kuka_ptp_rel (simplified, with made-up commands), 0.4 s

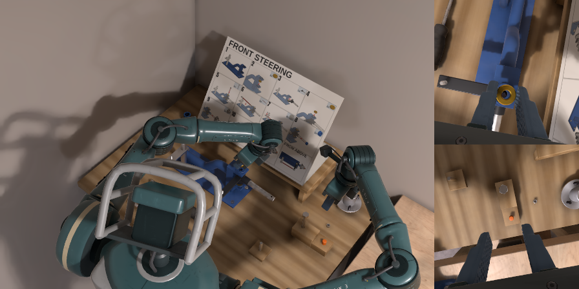R joints 124 50 -115 93 -62 84 -41, 484 -249 232, 3 18 -98, 98 -20 0, 38. L joints 104 -2 -109 59 -86 100 135, 547 46 154, 9 41 -91, 98 -21 0, 23. Torso joints 375. Base. Camera -497 -378 1533, 59 28 -76, 46 -89 2

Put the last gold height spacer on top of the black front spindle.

R: PTP_REL {A1 -0.04, A2 -0.05, A3 0.00, A4 -0.09, A5 0.01, A6 0.00, A7 -0.04}
L: PTP_REL {A1 -0.77, A2 -0.25, A3 -0.34, A4 -0.09, A5 -0.32, A6 -0.62, A7 0.35}
L: GRIP(0.3)
